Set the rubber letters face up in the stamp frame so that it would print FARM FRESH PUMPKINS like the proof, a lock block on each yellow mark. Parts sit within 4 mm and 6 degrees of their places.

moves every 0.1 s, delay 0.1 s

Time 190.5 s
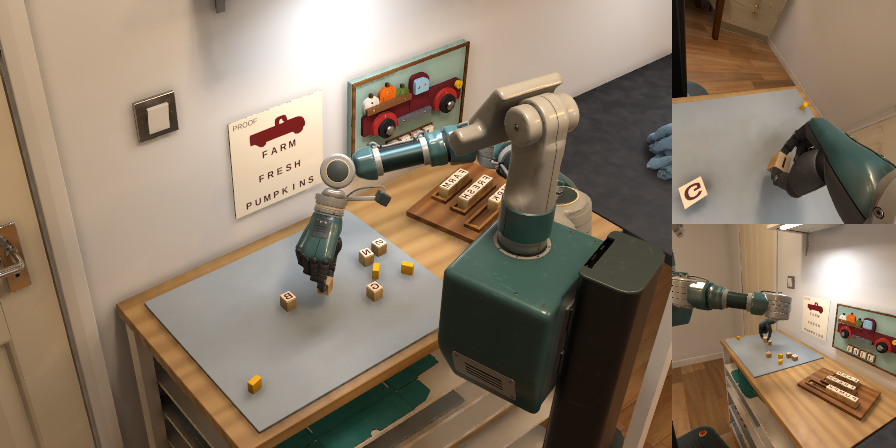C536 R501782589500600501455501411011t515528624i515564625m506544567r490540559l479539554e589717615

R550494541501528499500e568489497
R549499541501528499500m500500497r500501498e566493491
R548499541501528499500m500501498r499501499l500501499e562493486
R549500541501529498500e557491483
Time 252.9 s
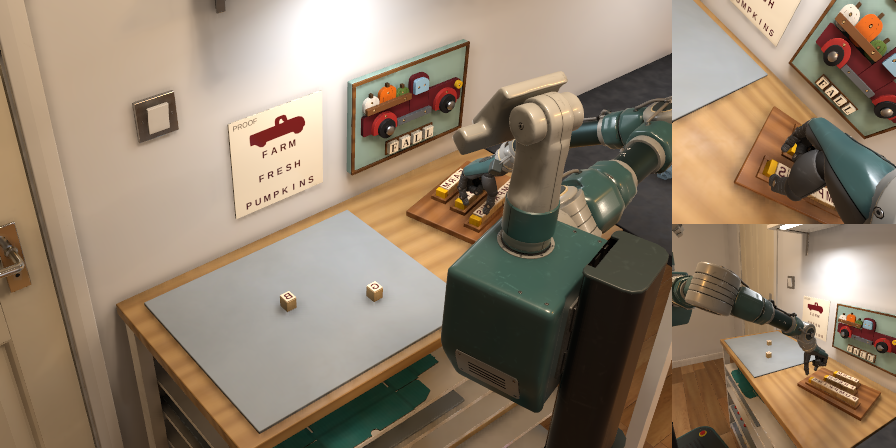C536 R579781650500600496425503566026t515519625i515575626m506543574r490541566l478539559e653697587

R482467475t500484500i500515500
R475468465
R468473455e505499494
R464479450
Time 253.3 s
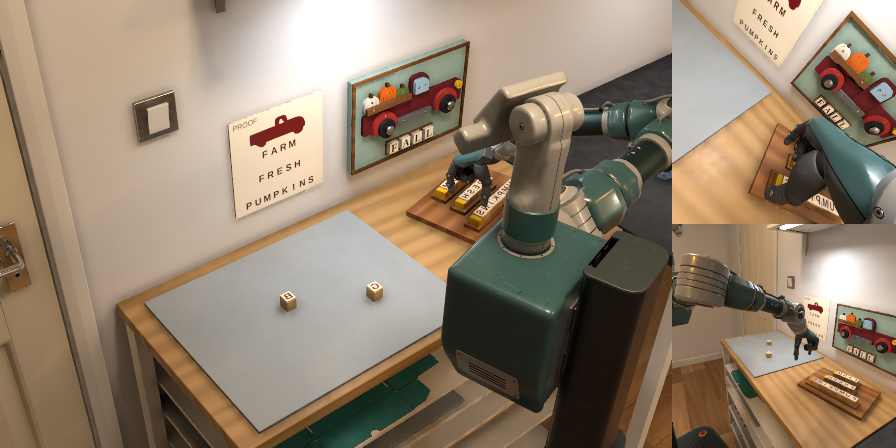C536 R569768637500600496425503566048t515504625i515590626m506544575r490541566l478539559e656694583

R463487450i500501500
R465493452
R471496458
R476498466
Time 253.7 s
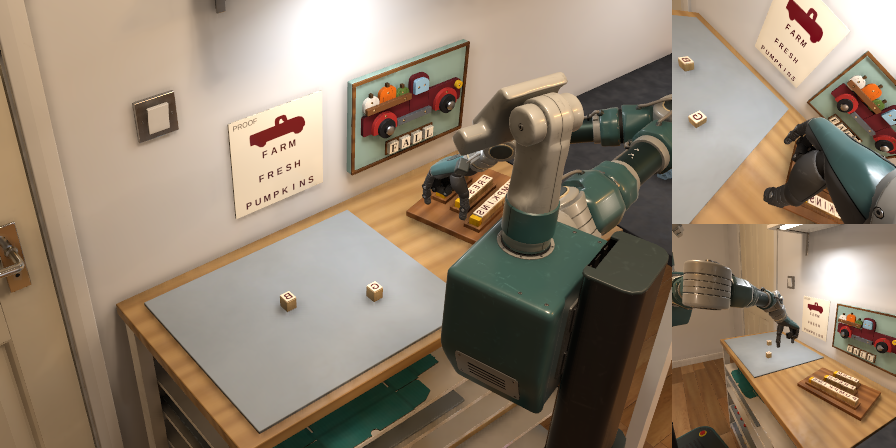C536 R555764617500600496425503566050t515503625i515591626m506544575r490541566l478539559e653697587

R482499475
R488500483
R494500490
hold
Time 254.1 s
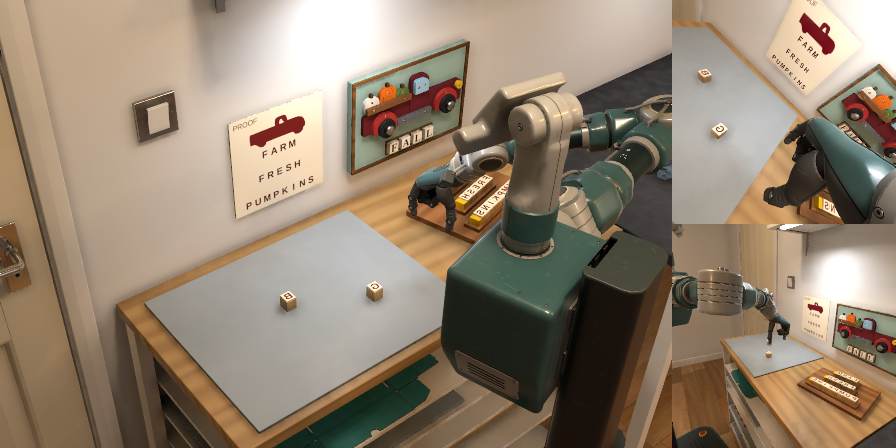C536 R549764610500600495425503566050t515503625i515591626m506544575r490541566l478539559e650700591

hold
hold
hold
hold
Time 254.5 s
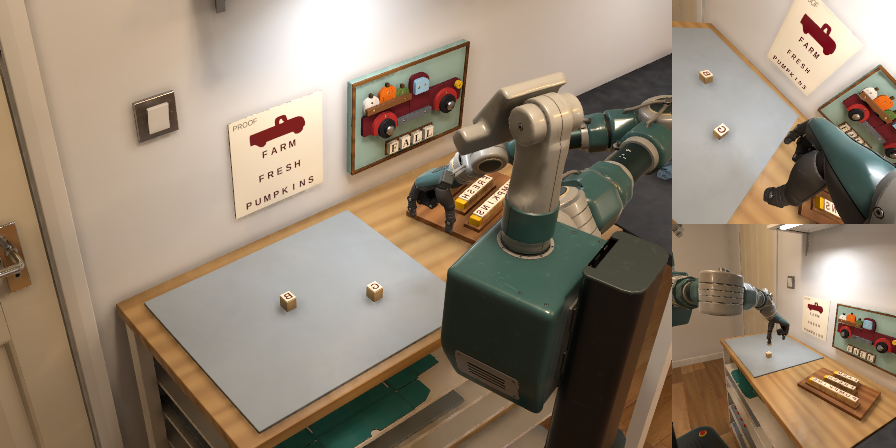C536 R549764610500600495425503566050t515503625i515591626m506544575r490541566l478539559e650700591

hold
hold
hold
hold
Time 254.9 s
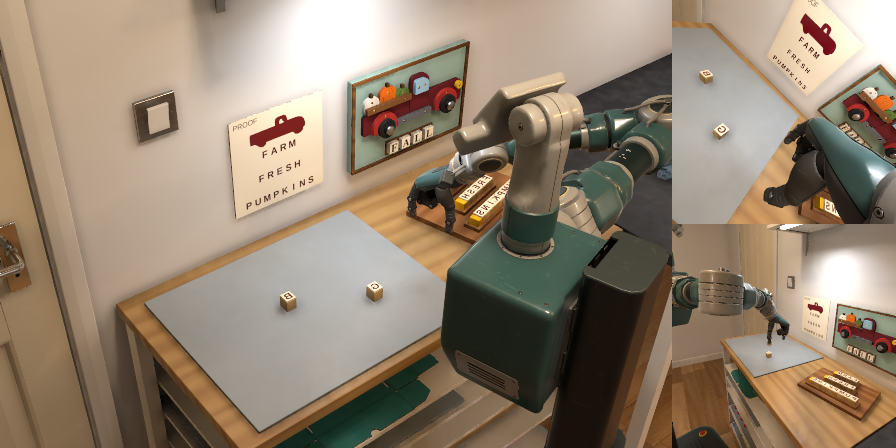C536 R549764610500600495425503566050t515503625i515591626m506544575r490541566l478539559e650700591

done
